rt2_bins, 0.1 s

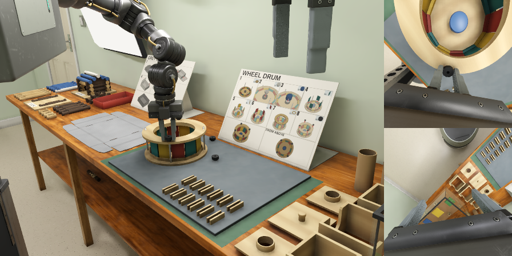R 539 -285 472, 0 0 -100, 0 100 0, 110. L 364 358 118, 0 0 -100, 98 -19 0, 25. Base. Camera 358 -732 552, 7 93 -35, 99 -10 -6

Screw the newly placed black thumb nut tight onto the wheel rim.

0 128 128 128 128 128 128 0 128 128 128 128 129 88 255 128 128 128
